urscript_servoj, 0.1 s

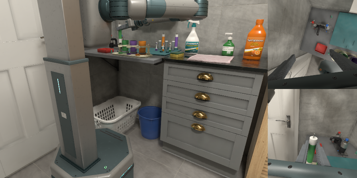R joints 90 46 -98 138 -120 9 24, 419 62 1074, 2 97 -24, 100 -2 0, 25. L joints 158 28 -128 95 130 -103 69, 498 263 1334, 7 31 -95, 42 -87 -25, 128. Torso joints 666. Base. Camera -654 -836 1093, 76 55 -35, 58 -81 -1
servoj([1.5637, 0.7995, -1.7148, 2.4070, -2.0922, 0.1575, 0.4168]) # right
rq_move(206) # right
servoj([2.7638, 0.4840, -2.2299, 1.6505, 2.2722, -1.7976, 1.2129]) # left
rq_move(0) # left
set_torso([0.666])
set_base([0.000, 0.000, 0.0000])

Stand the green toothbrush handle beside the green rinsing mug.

servoj([1.5296, 0.7939, -1.7068, 2.4038, -2.1110, 0.1656, 0.4055]) # right
rq_move(216) # right
servoj([2.7648, 0.4848, -2.2297, 1.6516, 2.2726, -1.7974, 1.2135]) # left
set_base([0.000, 0.000, 0.0001])
